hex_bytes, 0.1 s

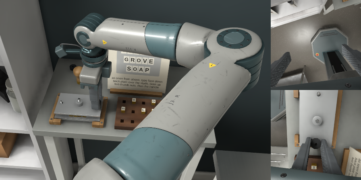R -83 657 580, 0 100 0, 14 0 99, 24. L -424 378 412, 0 100 0, 98 0 -19, 128. Camera 1611, 4 72 70, 100 -6 0

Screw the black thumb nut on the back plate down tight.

8008008008017FF809BB0800800800800800800000
